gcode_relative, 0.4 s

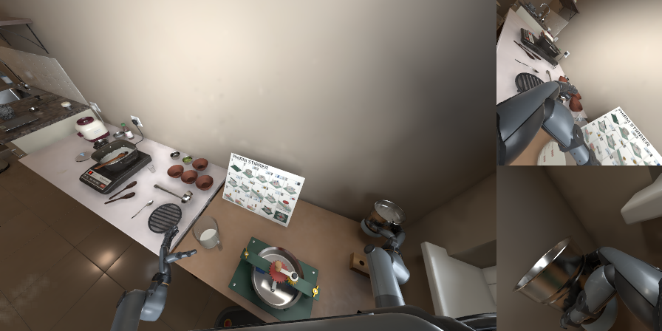R 426 -631 177, 96 -1 -29, -1 -100 -1, 91, tips 16 -11 122, 29 101 125, 6 92 126, -17 95 121. L 411 239 185, 68 -73 -4, -73 -68 2, 96, tips 17 26 116, 30 -119 116, 6 -120 117, -19 -119 114. Base. Head -4 46. Camera 132 -8 894, 69 -5 -72, -7 -100 0

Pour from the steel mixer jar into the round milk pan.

T1 G91 G1 X-3.7 Y10.6 Z2.6 A0.1 B0.5 C1.5 S75.9
T1 M100 (index) -0.1 0.9 0.3
